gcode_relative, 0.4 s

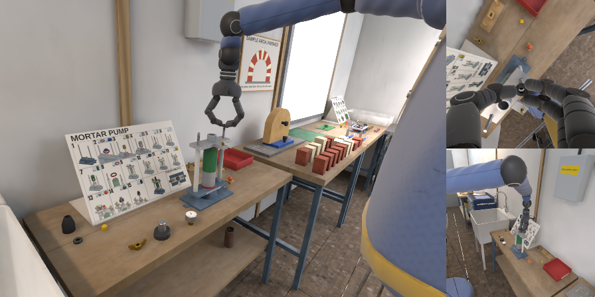R 751 -346 291, -2 -1 -100, -83 -56 2, 11, tips 0 -18 158, 15 16 160, -15 15 160. Base. Camera 149 402 528, 59 -74 -33, -76 -65 9

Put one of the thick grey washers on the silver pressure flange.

G91 G1 X0.0 Y-0.2 Z-6.5 A-0.2 B0.7 C0.0 S0.0
